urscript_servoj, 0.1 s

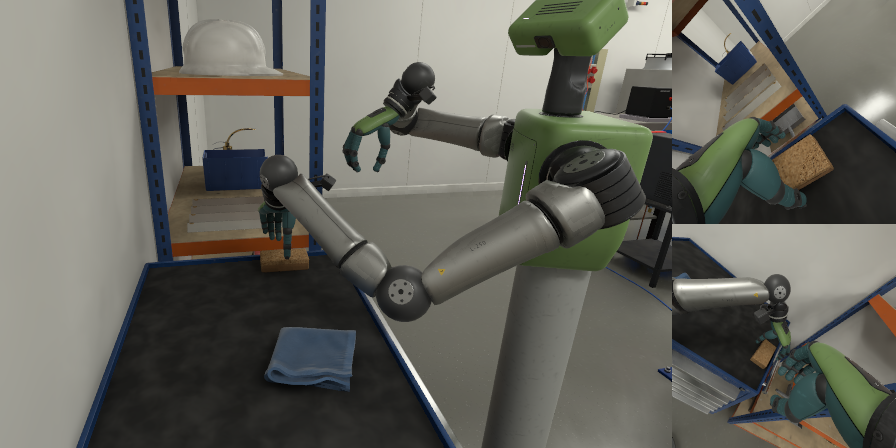R joints 92 33 -63 126 70 -98 66, 433 -41 234, 5 1 -100, 93 36 5, 31, tips 15 24 124, 21 70 125, 4 70 125, -13 71 122, -28 73 109. L joints 55 11 -31 79 -120 91 148, 609 32 56, -2 -1 -100, -32 95 0, 87, tips 15 4 124, 21 -98 125, 4 -98 125, -12 -99 122, -28 -99 105. Camera 381 948 464, 11 -93 -35, -99 -13 3
servoj([1.6030, 0.5730, -1.1002, 2.2059, 1.2197, -1.7150, 1.1437]) # right
rq_move(173) # right
set_thumb([0.015, 0.024, 0.124]) # right
set_index([0.021, 0.070, 0.125]) # right
set_middle([0.004, 0.070, 0.125]) # right
set_ring([-0.013, 0.071, 0.122]) # right
set_little([-0.028, 0.073, 0.109]) # right
servoj([0.9540, 0.1974, -0.5467, 1.3730, -2.0892, 1.5868, 2.5837]) # left
rq_move(23) # left
set_thumb([0.015, 0.004, 0.124]) # left
set_index([0.021, -0.098, 0.125]) # left
set_middle([0.004, -0.098, 0.125]) # left
set_ring([-0.012, -0.099, 0.122]) # left
set_little([-0.028, -0.099, 0.105]) # left

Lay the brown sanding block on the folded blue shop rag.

rq_move(174) # right
servoj([0.9162, 0.2012, -0.5579, 1.3644, -2.1009, 1.5467, 2.5587]) # left
rq_move(37) # left
set_thumb([0.015, 0.002, 0.125]) # left
set_index([0.021, -0.094, 0.125]) # left
set_middle([0.004, -0.094, 0.125]) # left
set_ring([-0.012, -0.095, 0.122]) # left
set_little([-0.028, -0.096, 0.107]) # left
